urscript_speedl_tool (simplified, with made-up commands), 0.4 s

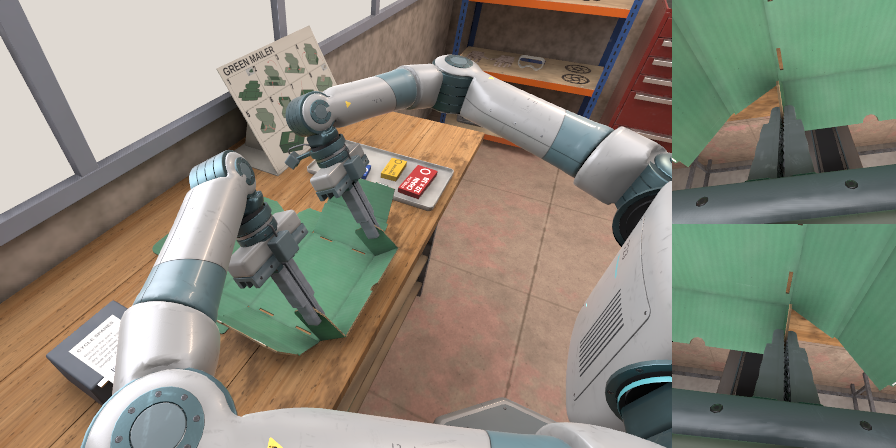R 72 532 579, 46 85 -25, 47 0 88, 2. L -38 533 377, 46 85 -25, 48 0 88, 2. Base. Camera 606, 0 66 75, 100 0 0

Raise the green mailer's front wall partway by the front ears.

right: speedl(in_tool([0.040, 0.001, -0.013, 0.00, -0.36, 0.00]), a=5)
right: rq_move(247)
left: speedl(in_tool([0.039, 0.001, -0.013, -0.01, -0.35, -0.01]), a=5)
left: rq_move(247)
set_base([0.000, 0.000, 0.000])
